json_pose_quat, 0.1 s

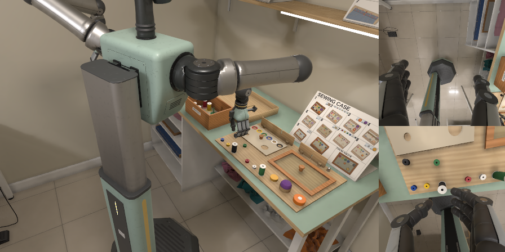R 460 -171 142, 0 0 -100, -38 -92 0, 37, tips 0 -28 145, 23 26 147, 0 26 147, -23 26 147. L 199 527 369, 1 0 -100, 90 -43 1, 126, tips 0 76 145, 23 -74 147, 0 -74 147, -23 -74 147. Base. Camera -540 -697 917, 63 53 -56, 65 -76 2
{"right": {"position": [0.460, -0.171, 0.142], "rotation": [0.001, -0.981, 0.196, 0.002], "gripper": 0.037, "thumb": [0.000, -0.028, 0.145], "index": [0.023, 0.026, 0.147], "middle": [0.000, 0.026, 0.147], "ring": [-0.023, 0.026, 0.147]}, "left": {"position": [0.199, 0.527, 0.369], "rotation": [0.003, 0.846, 0.533, 0.001], "gripper": 0.126, "thumb": [0.000, 0.076, 0.145], "index": [0.023, -0.074, 0.147], "middle": [0.000, -0.074, 0.147], "ring": [-0.023, -0.074, 0.147]}, "base": [0.000, 0.000, 0.000]}

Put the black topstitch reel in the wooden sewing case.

{"right": {"position": [0.459, -0.172, 0.114], "gripper": 0.036}}
